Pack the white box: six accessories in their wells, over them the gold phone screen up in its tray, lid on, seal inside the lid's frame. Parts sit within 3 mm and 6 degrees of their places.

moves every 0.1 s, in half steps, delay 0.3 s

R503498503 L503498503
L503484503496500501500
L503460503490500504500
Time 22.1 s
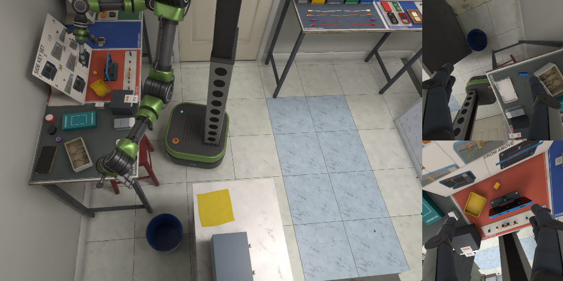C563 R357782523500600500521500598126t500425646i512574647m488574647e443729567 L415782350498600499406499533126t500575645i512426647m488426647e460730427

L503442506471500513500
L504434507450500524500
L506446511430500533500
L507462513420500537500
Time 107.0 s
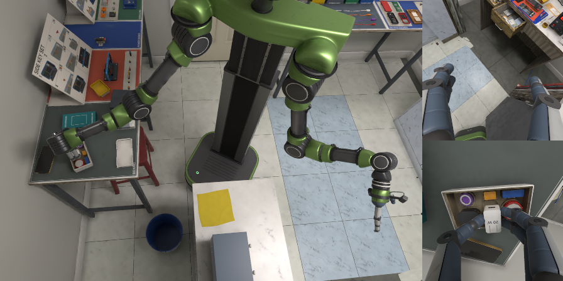C563 R352820395500600500549500413023t500479645i512520646m488520647e434754424 L688772314546577455437493423126t500575645i512426647m488426647e614778394

hold
hold
R501498501501500501500t500506498i500495498m500494498
R501498501503500503500t500502500i500498500m500498500
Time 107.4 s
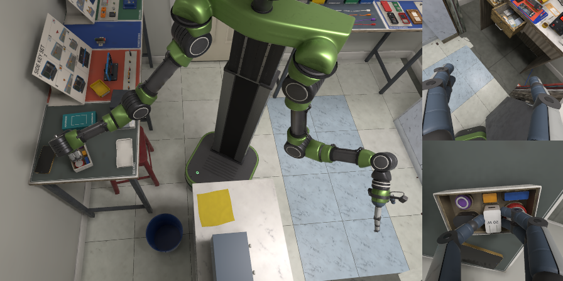C563 R352824395500600500549500413023t500479645i512520646m488520647e433753424 L688772314546577455437493423126t500575645i512426647m488426647e614778394

R501496501514500508500t500499500i500501500m500501500
R503492500526500516500t500498500i500502500m500502500
R501490501534500519500t500498500i500503500m500503500
R500490503533500521500
R497492506524500515500i500501500
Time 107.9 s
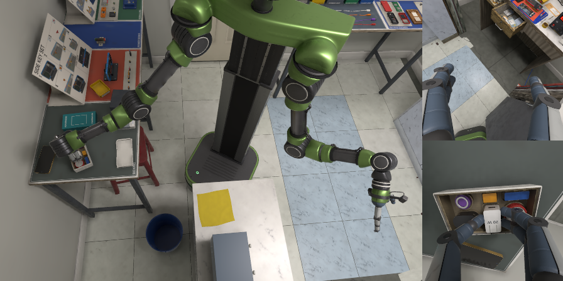C563 R352824395498600504549504413026t500478645i512521647m488521647e434753422 L688772314546577455437493423126t500575645i512426647m488426647e614778394

R497498509t500499500m500501500
R497500509
R499502507t500499500
hold
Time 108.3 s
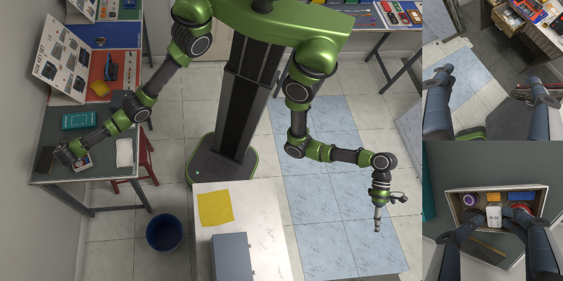C563 R352823396489598518548521415029t500477645i512523647m488523647e435752419 L688772314546577455437493423126t500575645i512426647m488426647e614778394

R500498503m500500499
R503482497499500499500
R506466494497500497500
R506452494
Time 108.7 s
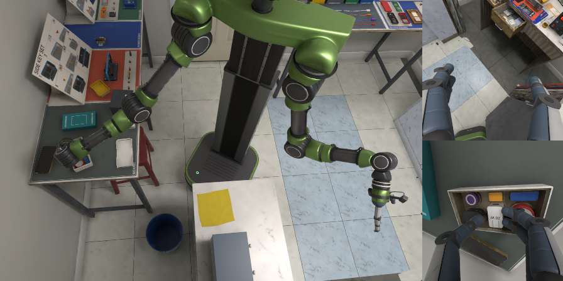C563 R351823396488597521547524415031t500476645i512524647m488524647e435751418 L688772314546577455437493423126t500575645i512426647m488426647e614778394

R506450497
R503462500499500499500
R501476501
hold
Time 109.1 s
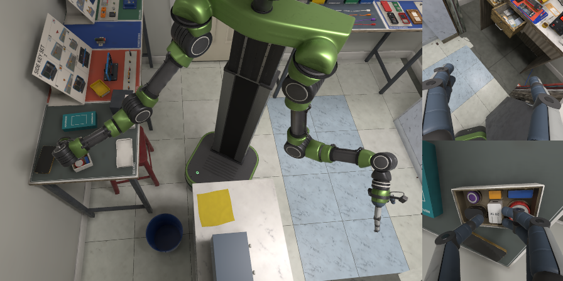C563 R352818395489597520548523415031t500476645i512524647m488524646e435752419 L688772314546577455437493423126t500575645i512426647m488426647e614778394

hold
hold
hold
R520484502494494503500
